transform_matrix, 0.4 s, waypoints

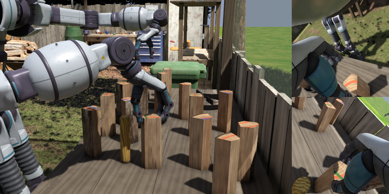R 598 -355 1030, 1 0 -100, 91 42 0, 48, tips 22 23 153, 31 92 155, 6 91 154. L 597 503 1117, 1 0 -100, 79 61 0, 91, tips 22 -2 153, 30 -113 154, 6 -114 154. Base. Camera 563 -1286 1344, 2 97 -26, 100 -2 -1
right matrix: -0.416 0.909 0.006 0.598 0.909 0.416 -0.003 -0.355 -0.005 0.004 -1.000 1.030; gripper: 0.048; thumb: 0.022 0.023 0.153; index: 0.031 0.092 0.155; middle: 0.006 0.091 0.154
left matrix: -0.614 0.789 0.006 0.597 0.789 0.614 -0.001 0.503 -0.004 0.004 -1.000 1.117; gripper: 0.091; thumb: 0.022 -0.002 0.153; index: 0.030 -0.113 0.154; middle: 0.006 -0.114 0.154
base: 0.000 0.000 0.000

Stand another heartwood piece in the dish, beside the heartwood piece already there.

right matrix: -0.416 0.909 0.005 0.598 0.909 0.416 -0.003 -0.351 -0.005 0.004 -1.000 1.068; gripper: 0.033; thumb: 0.025 0.058 0.144; index: 0.030 0.067 0.149; middle: 0.007 0.079 0.151
left matrix: -0.614 0.789 0.006 0.596 0.789 0.614 0.000 0.503 -0.004 0.004 -1.000 1.116
